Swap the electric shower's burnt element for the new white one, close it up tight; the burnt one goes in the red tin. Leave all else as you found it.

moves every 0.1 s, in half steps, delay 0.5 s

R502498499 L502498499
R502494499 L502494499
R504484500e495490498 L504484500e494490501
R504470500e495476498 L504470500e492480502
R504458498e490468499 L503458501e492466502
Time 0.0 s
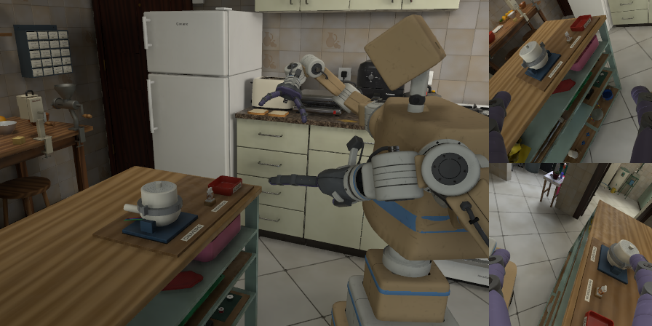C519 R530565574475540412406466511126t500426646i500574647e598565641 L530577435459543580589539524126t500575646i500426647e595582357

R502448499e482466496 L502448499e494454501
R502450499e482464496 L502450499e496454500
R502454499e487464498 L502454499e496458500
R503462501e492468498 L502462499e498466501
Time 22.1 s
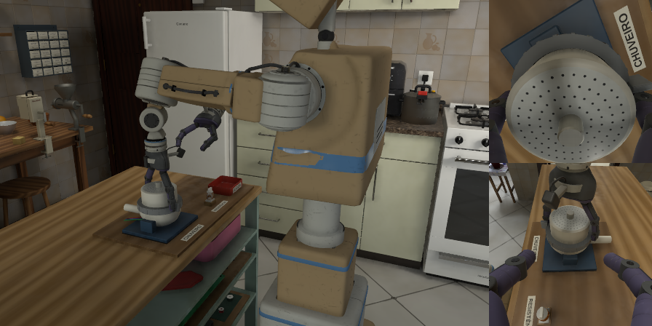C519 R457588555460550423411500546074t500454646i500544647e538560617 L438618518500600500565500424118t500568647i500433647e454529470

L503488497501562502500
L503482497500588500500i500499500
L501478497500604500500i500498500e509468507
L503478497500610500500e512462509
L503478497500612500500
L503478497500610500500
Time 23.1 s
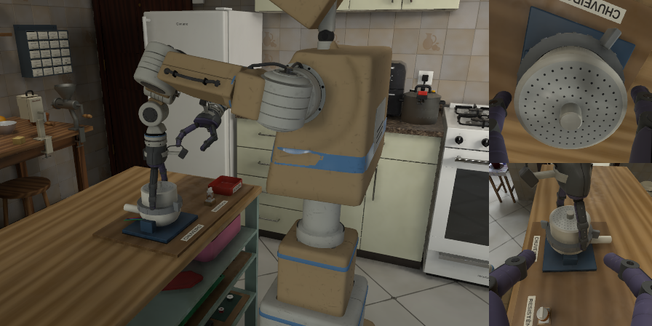C519 R457588555460550423411500546074t500454646i500544647e539560617 L438613518499600500485500401126t500574647i500426647e456521470

L501498497500610500500e502506506
L501498497500610500500e501506504
L501498496500612500500
L502498495500612500500e501502504
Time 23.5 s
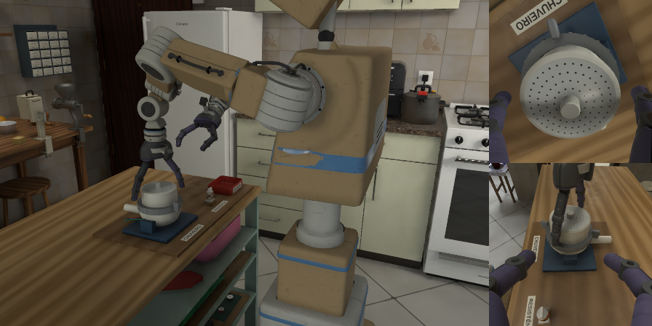C519 R457588555460550423411500546074t500454646i500544647e538560617 L438610518500600500423500437126t500574647i500426647e457514470

L503496497500612500500e499508503
L501498497500612500500e503506508
L501508497500610500500e503510509
L503514497500610500500e498520505
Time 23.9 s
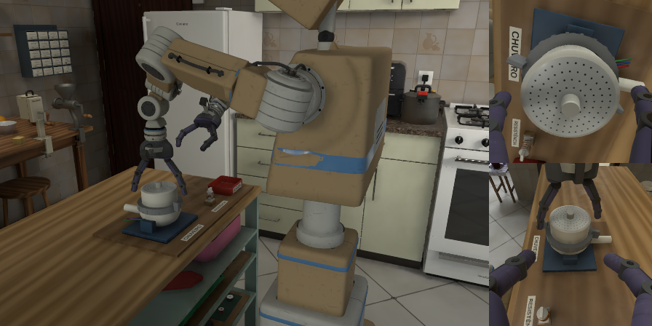C519 R457588555460550423411500546074t500454646i500544647e538561617 L438610518500600500403500526126t500574647i500426647e457515470

L503518497500612500500e498524507
L501520496500612500500e498524505
L501520496500606500500e497522503
L501516496500598500500e500520506
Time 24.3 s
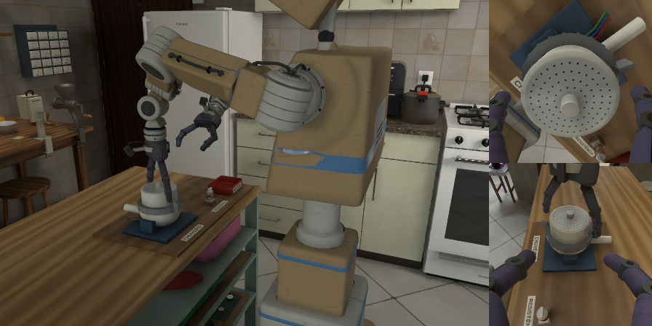C519 R457588555460550423411500546074t500454646i500544647e538561617 L438610518500600500456500590126t500574647i500426647e457514471

L503512497500572500500e499514504
L503506497501548502500
L501500497501522502500
L501498497500506500500
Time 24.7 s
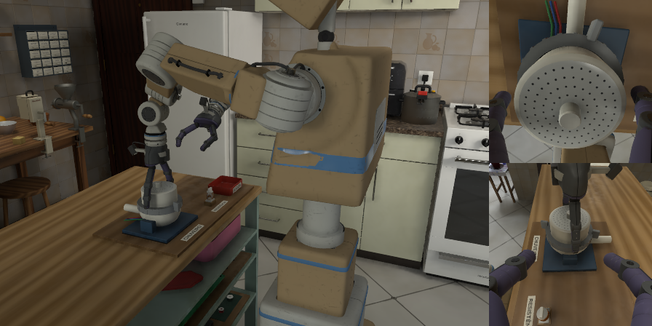C519 R457588555460550423411500546074t500454646i500544647e538561617 L438614518500600500538500593126t500574647i500426647e457518471

hold
hold
Lt500495500i500506500
L501498496502500499500t500488500i500512500
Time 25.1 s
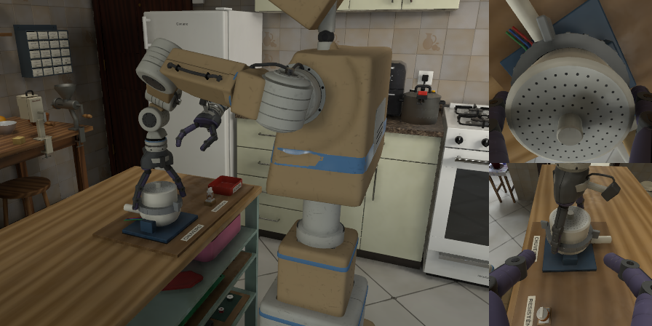C519 R457588555460550423411500546074t500454646i500544647e538561617 L438617518500600500582501558126t500574647i500426647e457520472

hold
L503496497500496500500t500496501i500502501
L503494497500482500500t500493504i500513505
L501494496500466500500t500486505i500525506
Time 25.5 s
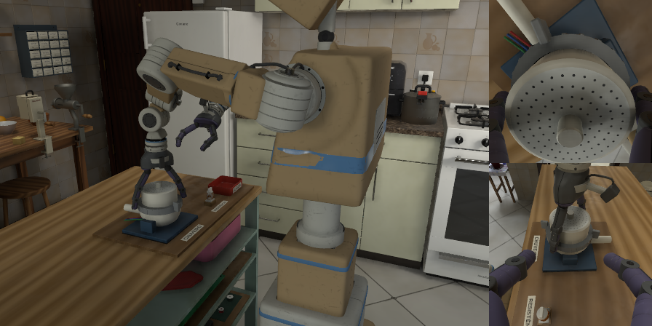C519 R457588555460550423411500546074t500454646i500544647e538561617 L438618518500600500583501556126t500574647i500426647e457520472

L501496496500444500500t500484504i500529505
L503498497500424500500t500481503i500528503
L503498497500410500500
L503498497500402500500
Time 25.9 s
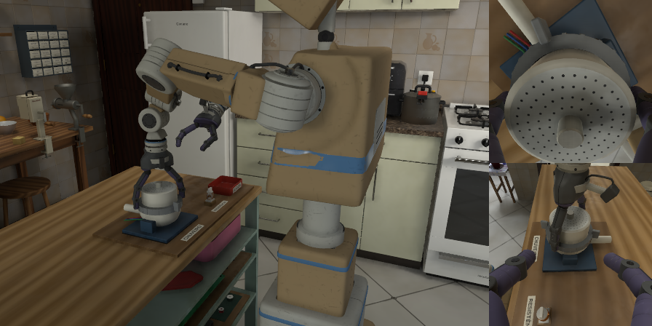C519 R457588555460550423411500546074t500454646i500544647e538561617 L438618518500600500583500556122t500569646i500431646e457521472

L501496497500398500500
L501496497501398502500
L503496497501398502500e498516501
L503496497500398500500e500504506
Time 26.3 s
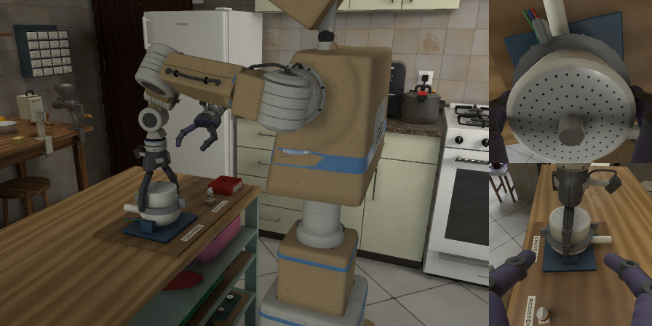C519 R457588555460550423411500546074t500454646i500544647e538561617 L438617518500600500547500589119t500569647i500433648e456523471

L501496497500398500500
L501496497500398500500e500502506
L501496496502398499500e501494502
L503496497500398500500
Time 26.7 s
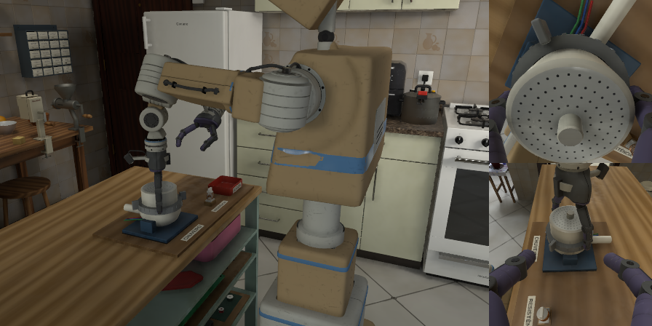C519 R457588555460550423411500546074t500454646i500544647e538561617 L438617518500600500472500596119t500568647i500432647e455527470

L503496497500398500500e500502506
L501496497500396500500e502498506
L501496497500396500500
L502496495500398500500e501502504
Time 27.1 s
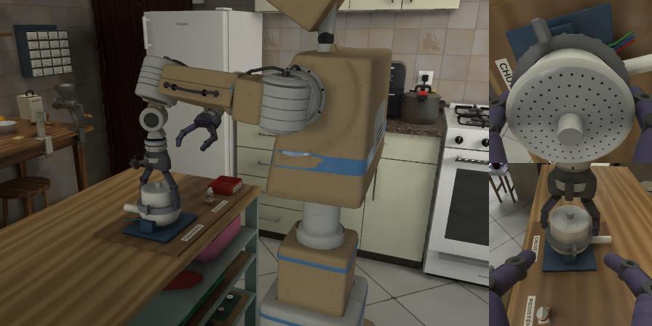C519 R457589555460550423411500546074t500454646i500544647e538561618 L438617518500600500413500549119t500568647i500432647e455528470

L502496495500398500500e502496506
L501496497501398502500e502500506
L501496497501398502500e502500506
L501494496500396500500
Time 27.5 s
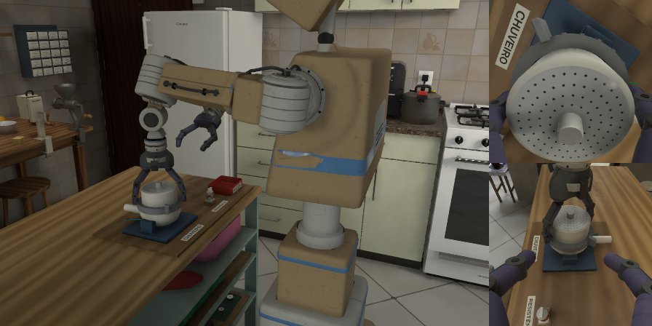C519 R457588555460550423411500546074t500454646i500544647e538561618 L438617518500600500401500484119t500568647i500432647e455528470

L501496496500398500500e500502506
L502496495500396500500e499498504
L503494497500398500500e504500505
L501496497500400500500e500500506
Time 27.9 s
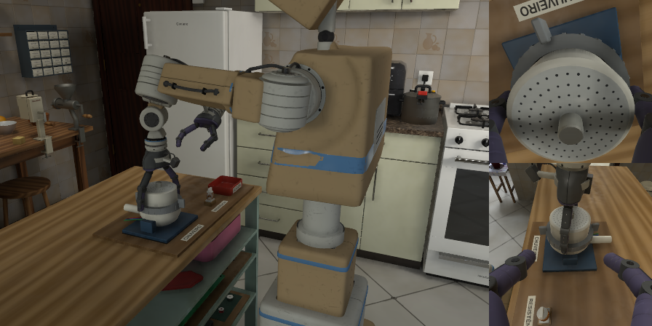C519 R457588555460550423411500546074t500454646i500544647e538561617 L438617518500600500448500414119t500568647i500432647e455528470

L502496495501404502500
L502494495500416500500e501500504
L502496495500434500500
L503496497500454500500
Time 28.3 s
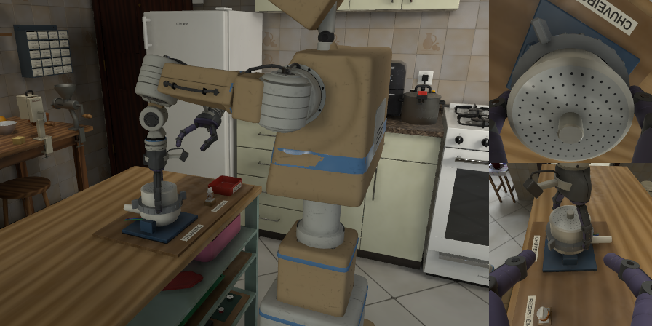C519 R457588555460550423411500546074t500454646i500544647e538561617 L438617518500600500523500403119t500568647i500432647e455528470

L503498497500478500500
L501496496500494500500
hold
L503498497
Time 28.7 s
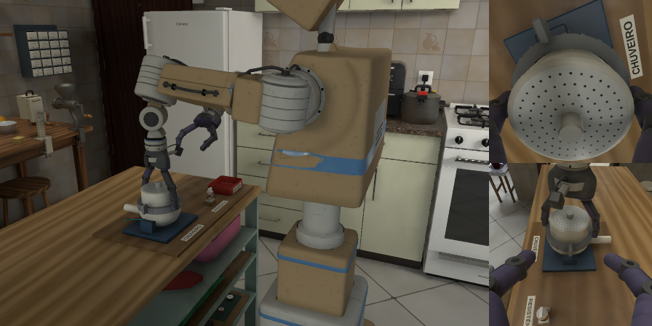C519 R457588555460550423411500546074t500454646i500544647e538561618 L438617518500600500579500438119t500569647i500433647e455528470

L503498497t500487503i500521504
Lt500496501i500507502
Lt500501500i500499500
Lt500503500i500497500
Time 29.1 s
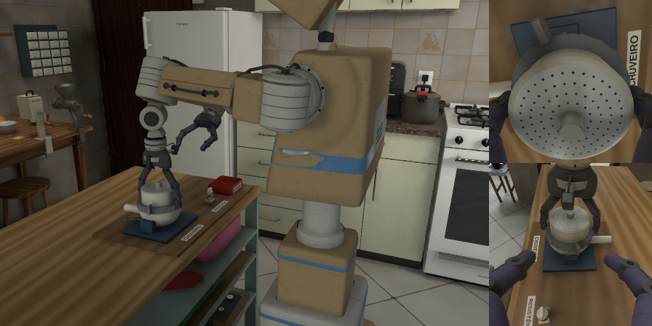C519 R457588555460550423411500546074t500454646i500544647e538561617 L438617518500600500587500451119t500569647i500433647e455528470

L503496497
L503486497
L502476495
L502472495
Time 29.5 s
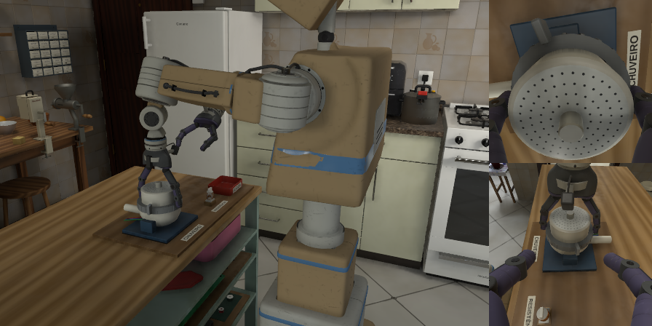C519 R457588555460550423411500546074t500454646i500544647e538561617 L438617518500600500587500451121t500570647i500432647e455528470

L502474495i500499500
L501482497
L501492497
hold
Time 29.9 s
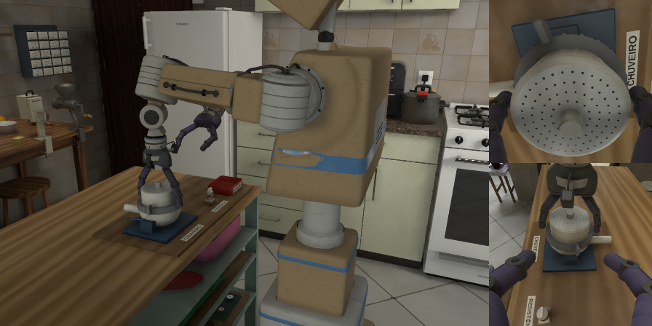C519 R457588555460550423411500546074t500454646i500544647e538561617 L438615518500600500587500451126t500572647i500429647e455528470

hold
Lt500500499
Lt500495500i500505500
Lt500489500i500511500
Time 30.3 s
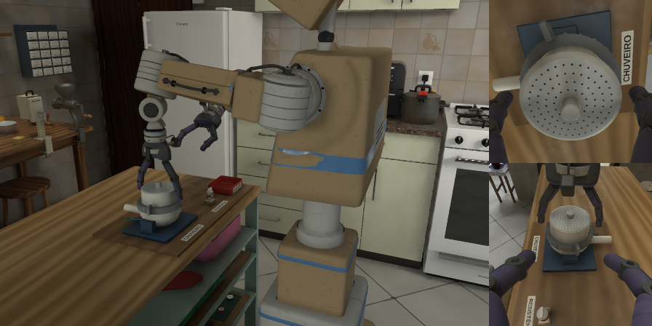C519 R457588555460550423411500546074t500454646i500544647e538561617 L438611518500600500587500451126t500572647i500428647e455525469

Lt500489500i500511500
Lt500491499i500510499
Lt500494499i500510499
Lt500495500i500510500
Lt500495500i500499500
Lt500501501i500506501
Lt500496502i500516501
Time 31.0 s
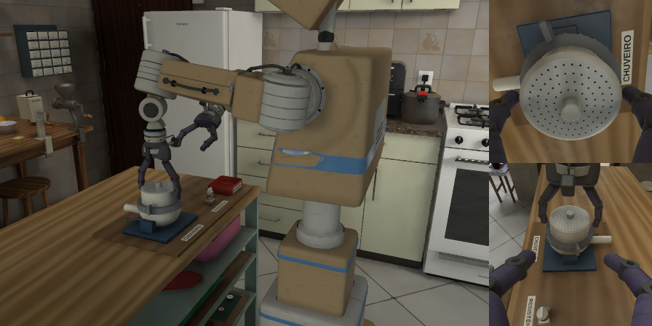C519 R457588555460550423411500546074t500454646i500544647e538561617 L438611518500600500587500451112t500564647i500436647e455525469

Lt500492502i500524500
L502496495t500489502i500520500
L502486495t500484500i500523499e500488500
L502474495e505474502
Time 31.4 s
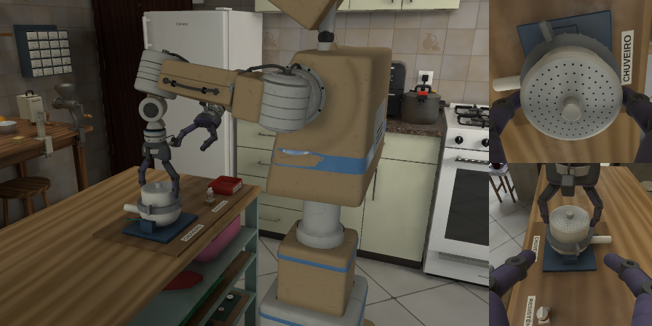C519 R457588555460550423411500546074t500454646i500544647e538561617 L438611518500600500587500451096t500557646i500444647e455525469

L503460497t500485500e507466502
L503446497t500486501e508460499
L502430495e512450498
L500422489e515442495
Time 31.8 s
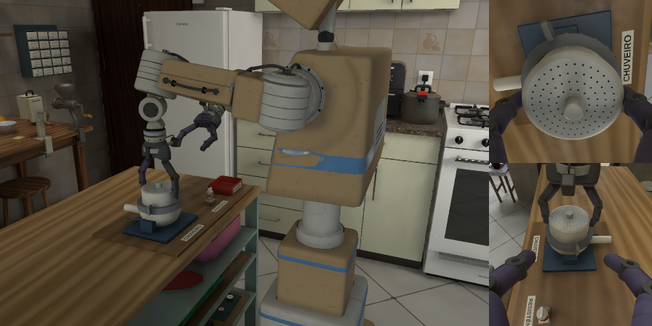C519 R457588555460550423411500546074t500454646i500544647e538561617 L438611518500600500587500451094t500558647i500447647e455525469

L494434464e504444469
R501498496 L483456434e485462441
R494500483502502499500 L475478413e473484425
R488506466503504497500 L474494403e473492418
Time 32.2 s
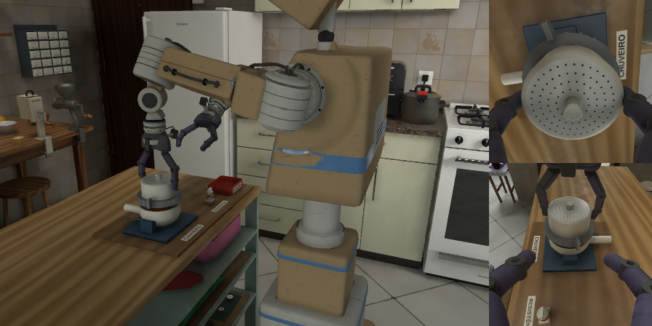C519 R457588555460550423411500546074t500454646i500544647e539561617 L438603518500600500587500450094t500557646i500447647e455517468

R479514446505504496500 L473500401e477496419
R471518430507506495500 L475500405e484498421
R465522421509508495500 L475498407e490498425
R465522419509508495500 L478498414e493502434
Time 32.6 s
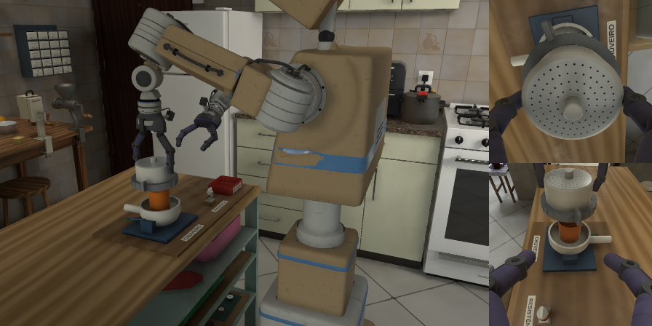C519 R457588555460550423411500546074t500454646i500544647e538561617 L437590513499600500587501451094t500558646i500447647e455505460

R465522421509508497500 L484498438e496504455
R467522427509508497500 L490498461e499502475
R475516443508506497500 L498498482e501500491
R485508463504506499500 Le501500502
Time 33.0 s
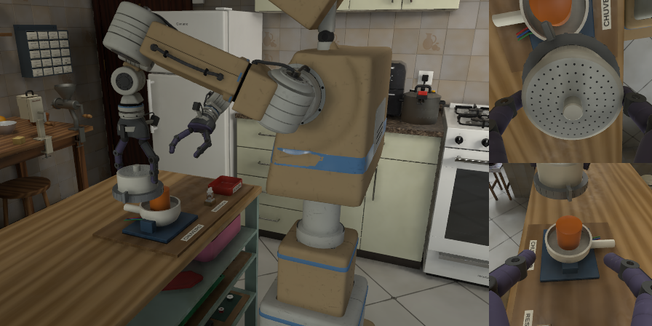C519 R452592545459554426413501549074t500454646i500544647e532563612 L430589490500600500587500451094t500558646i500447647e450504441

R496502482
R503498497500500500500
hold
hold
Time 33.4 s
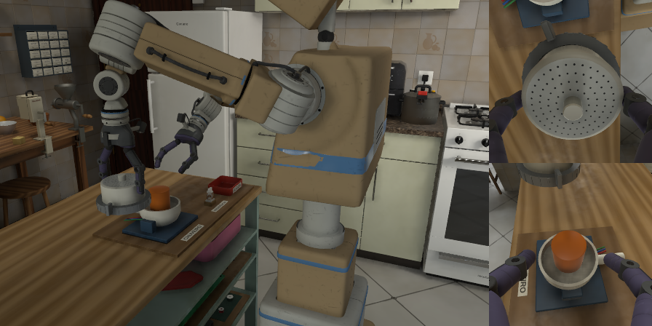C519 R444598528457560432415500553074t500454646i500544647e521564600 L425590476500600500587500451094t500558646i500447647e449504429

hold
hold
L503496503
L503494503
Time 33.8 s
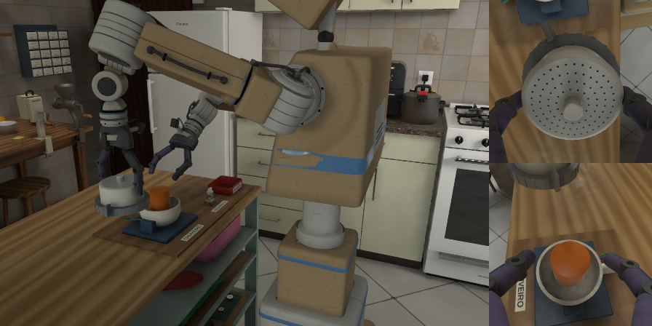C519 R441599522456562434417500555074t500454646i500544647e518564596 L425590475500600500587500451094t500558646i500447647e449504429

hold
L503496501
hold
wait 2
R499510496i500498500
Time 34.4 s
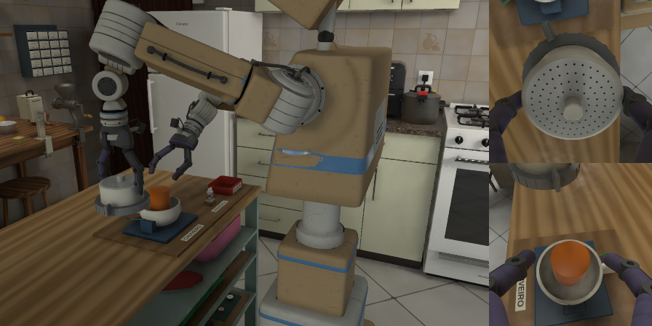C519 R441599523457562434417500555074t500454646i500544647e518564596 L425590475500600500587500451094t500558646i500447647e449504429

R497526492t500505499i500491499
R495544487t500501500i500498500
R492554484t500507500i500490499
R493546487t500501500i500502500
R497530492
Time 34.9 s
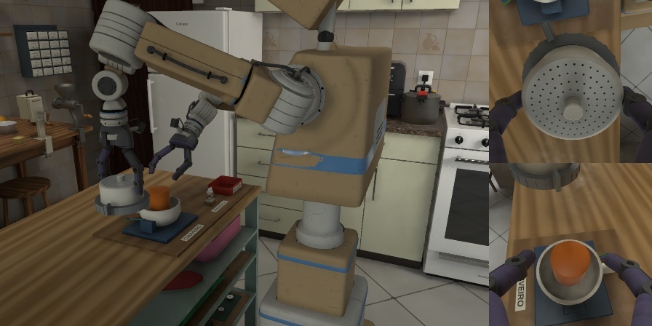C519 R441599523457562434417500555074t500454646i500544647e518564596 L425590475500600500587500451094t500558646i500447647e449504429

R501514497
hold
hold
hold
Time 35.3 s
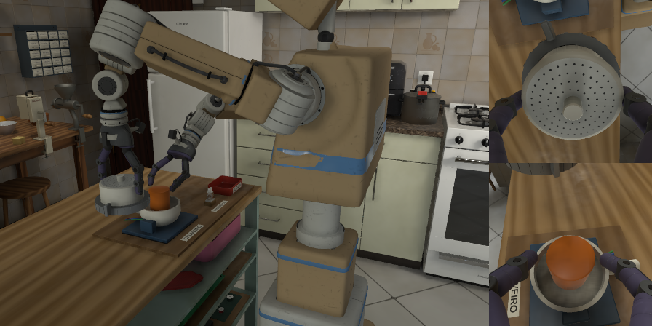C519 R439609520457562434416501555065t500457646i500539646e518568592 L425590475500600500587500451094t500558646i500447647e449504429

Rt500512500i500488500
hold
Rt500512500i500488500
R502494499t500501499i500497499
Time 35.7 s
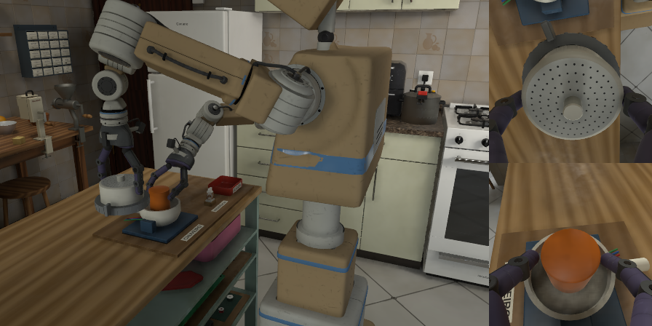C519 R439613519457562434416500555067t500458646i500541646e518570590 L425590475500600500587500451094t500558646i500447647e449504429

R502486499t500506498i500488497
R503472501t500511497i500481495
R504454501t500514497i500480495
R505438502t500515497i500480496
R512428517
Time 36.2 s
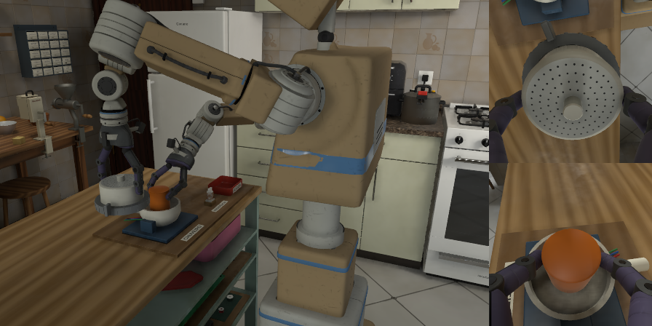C519 R439613519457562434417500555053t500465646i500535647e518570590 L425590475500600500587500451094t500558646i500447647e449504429

R524428536
R539456561500500500500e526480554
R549484582
R554508591
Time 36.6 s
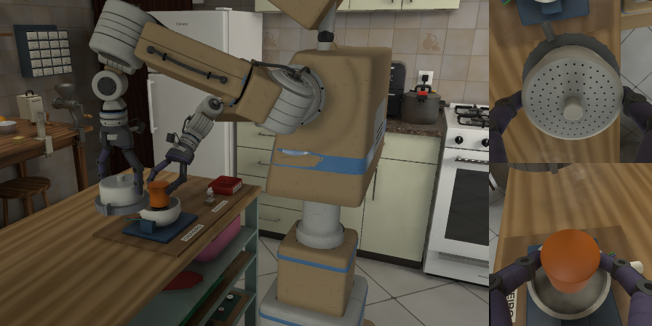C519 R439608519457562434417500555052t500465646i500534646e517568591 L425590475500600500587500451094t500558646i500447647e449504429

R550522586
R541548566
R529574547
R515590524
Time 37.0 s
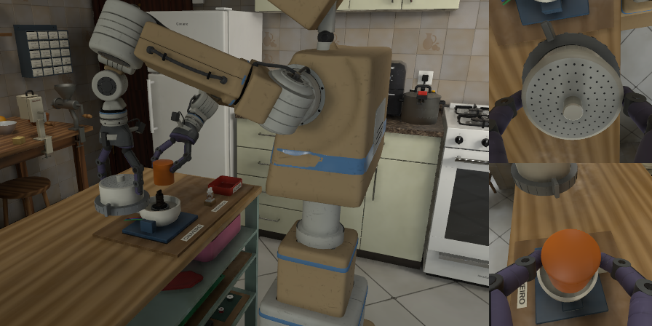C519 R443595526456562435417500556052t500466646i500534646e519563599 L425590475500600500587500451094t500558646i500447647e449504429

R507596508
R502578499
R501558497
R502540499
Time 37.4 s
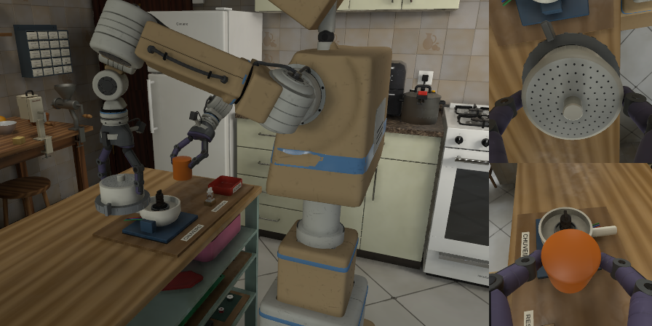C519 R453601544456562434417500556052t500466646i500534646e533566611 L425589476500600500587500451094t500558646i500447647e449504429

R504526499
R502508499
R502500499
hold
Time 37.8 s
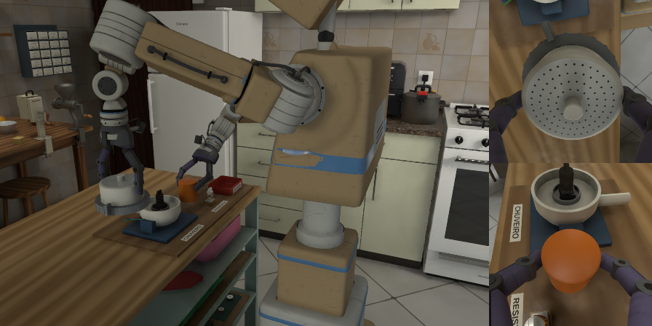C519 R455620548457561434417501555052t500466646i500534646e538573609 L425590476500600500587500451094t500558646i500447647e449504429

hold
Rt500510498i500484497
Rt500504499i500495499
Rt500499500i500501500
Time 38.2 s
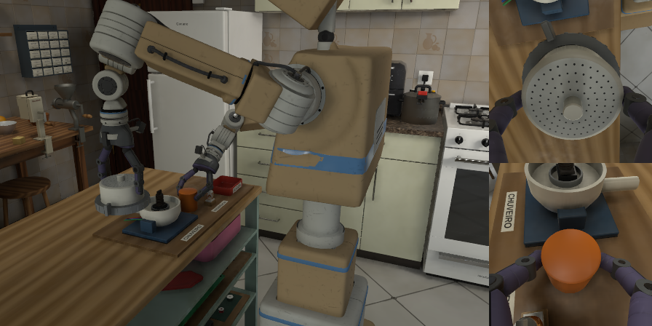C519 R455627548457561434417500555052t500466646i500534646e538576607 L425590476500600500587500451094t500558646i500447647e449504429

R504494499t500497500i500503500
R504482499t500495500i500505500
R502466499t500494500i500506500
R502436499i500504500e491472516
R501412496t500498500
R491406480502496499500
R479414459502492499500
R464438434502488499500
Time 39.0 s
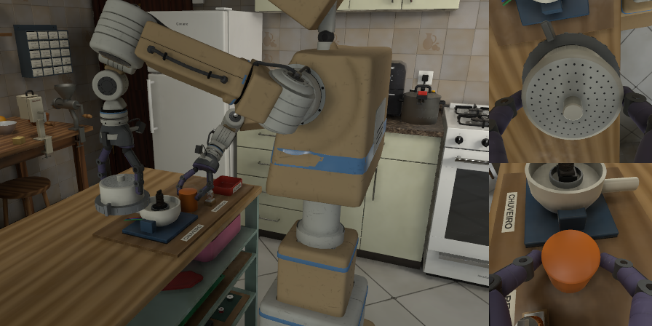C519 R455626548456562434417500555058t500462646i500537646e538575607 L425590476500600500587500451094t500558646i500447647e449504429

R455466416502484499500
R451480411504484499500
R456488420504486499500
R468492441502490499500
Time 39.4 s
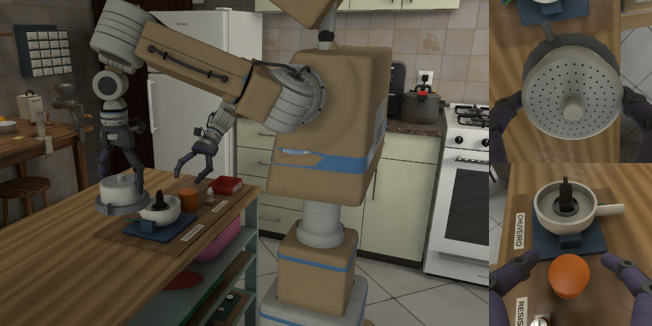C519 R454609546457562434416500555066t500458646i500541646e535569610 L425589476500600500587500451094t500558646i500447647e449504429

R482494462500494500500
R494496483
hold
R503498503501500502500
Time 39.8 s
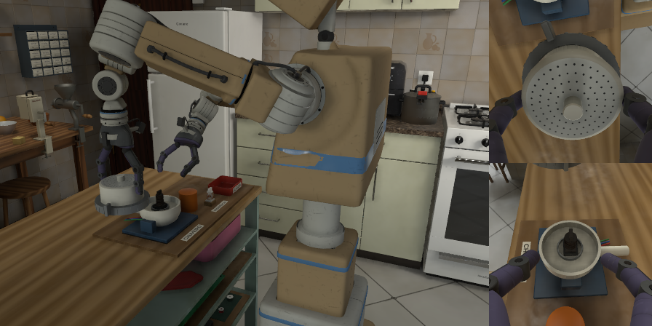C519 R446601532464563431412500547066t500458646i500541646e518561598 L425590476500600500587500451094t500558646i500447647e449504430

hold
R504498501500500500500
Rt500506500i500494500
R503508497t500512500i500488500
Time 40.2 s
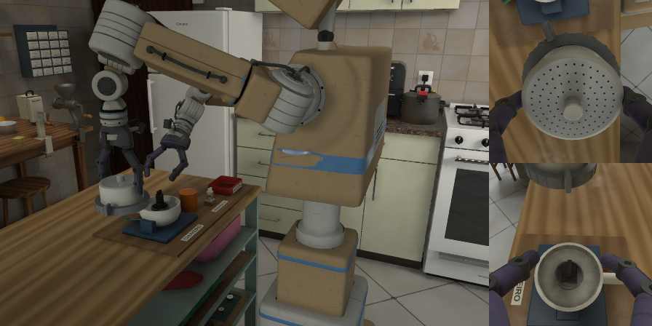C519 R439600520469564430409500540066t500458646i500541646e511557589 L425590475500600500587500451094t500558646i500447647e449504429

R502518495t500512500i500488500
R500526494t500512500i500488500
R500528494t500511500i500488500
R502526493t500511500i500488500
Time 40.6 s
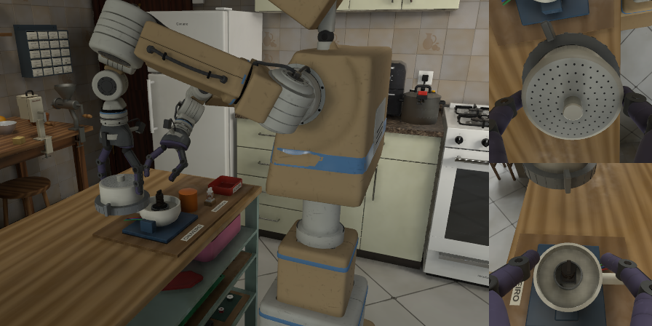C519 R439600520469564430408500540066t500458646i500541646e511557589 L425590475500600500587500451094t500558646i500447647e449504429

R502522495t500504500i500495500
R501516497t500504499i500494498
R502512499t500504500i500496500
Rt500503499i500495499
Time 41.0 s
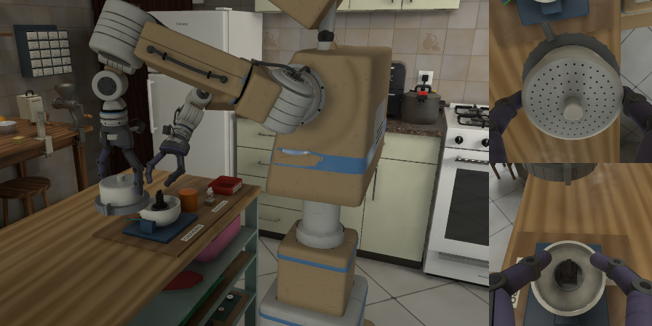C519 R438605519469564430408500540037t500473646i500527646e511558588 L425590475500600500587500451094t500558646i500447647e449504429

R504500501t500507498i500489497
Rt500501500i500499500
Rt500504499i500494498
Rt500498501i500501501
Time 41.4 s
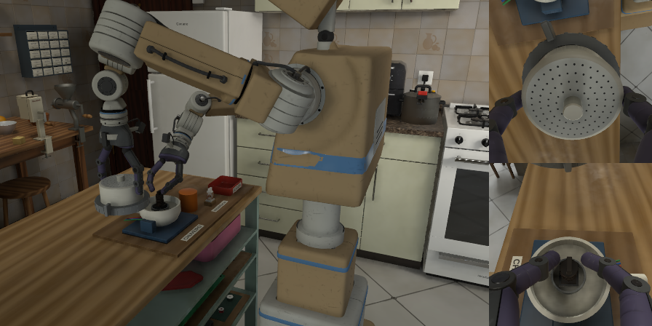C519 R438610518469564430408500540020t500481645i500518646e511561585 L425590475500600500587500451094t500558646i500447647e449504429

Rt500503499i500494498
Rt500501501i500500502
Rt500502501i500500502
Ri500505502
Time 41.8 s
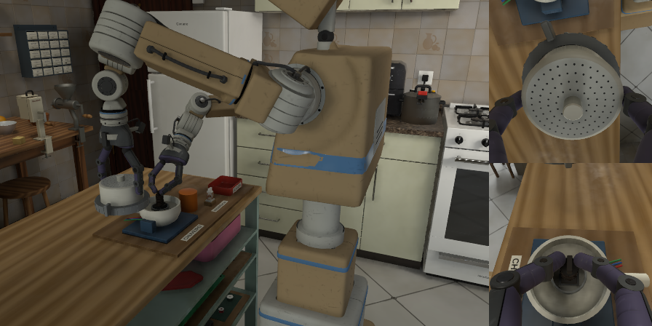C519 R438611518469564430408500540009t500486645i500512645e511561585 L425590475500600500587500451094t500558646i500447647e449504429

Rt500503501
Rt500504500
Rt500504500
Rt500505500
Rt500502499i500495498
R504492501t500509495i500484493
